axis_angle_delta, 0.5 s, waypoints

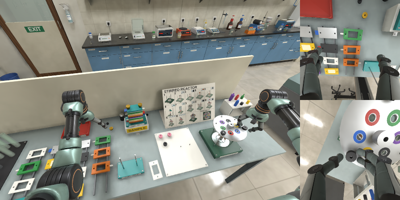R 428 -656 192, 0 0 -100, 83 56 0, 32, tips 0 -25 145, 12 24 147, -12 24 146. L 603 217 203, 0 0 -100, 0 -100 0, 126, tips 0 75 145, 12 -74 147, -12 -74 147. Base. Head -12 42. Camera 136 -20 795, 72 -16 -67, -21 -98 0

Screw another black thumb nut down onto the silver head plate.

right position: 0.2 -0.1 0.1; rotation: 0.00 0.00 1.00 66.8; gripper: 3.2; thumb: 0.0 0.0 0.0; index: 0.0 0.0 0.0; middle: 0.0 0.0 0.0
base: 0.0 0.0 0.0
